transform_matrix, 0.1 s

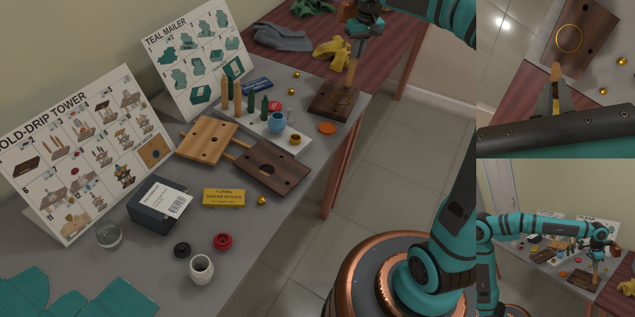R 566 -407 167, 2 -1 -100, 64 77 1, 10. Camera 209 736 821, 42 -55 -72, -80 -60 0
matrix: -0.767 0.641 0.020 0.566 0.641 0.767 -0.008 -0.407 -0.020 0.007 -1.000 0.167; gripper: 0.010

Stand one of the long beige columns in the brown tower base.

matrix: -0.767 0.641 0.020 0.566 0.641 0.768 -0.008 -0.407 -0.021 0.007 -1.000 0.161; gripper: 0.000
